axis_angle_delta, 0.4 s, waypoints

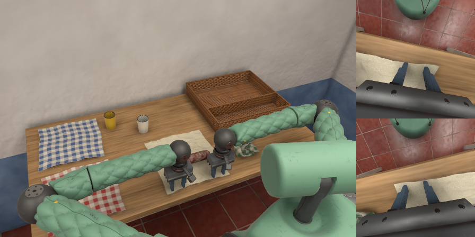R 521 -140 16, 0 0 -100, 10 99 0, 40. L 541 55 15, 0 0 -100, 10 99 0, 41. Base. Camera -130 466 1019, 67 -40 -63, -48 -87 4

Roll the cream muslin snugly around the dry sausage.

right position: 0.0 0.0 -0.2
left position: 0.0 0.0 -0.2; rotation: -0.06 -0.22 0.97 0.9
